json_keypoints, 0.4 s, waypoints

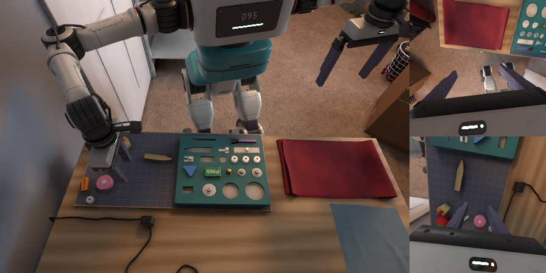R 436 -451 80, 0 1 -100, 97 -25 0, 58. L 380 213 249, 0 0 -100, 0 -100 0, 128. Camera 786 -287 702, -55 13 -83, 23 97 0
{"right": {"points": [435.3, -452.4, 199.5, 397.7, -441.6, 79.6, 473.3, -460.9, 79.5]}, "left": {"points": [379.7, 213.2, 369.5, 379.7, 139.0, 249.6, 379.7, 287.0, 249.4]}}

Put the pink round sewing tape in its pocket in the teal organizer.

{"right": {"points": [436.0, -527.7, 172.1, 398.7, -517.9, 51.9, 474.3, -537.2, 52.2]}, "left": {"points": [379.7, 212.8, 369.2, 379.7, 138.8, 249.2, 379.6, 286.8, 249.2]}}
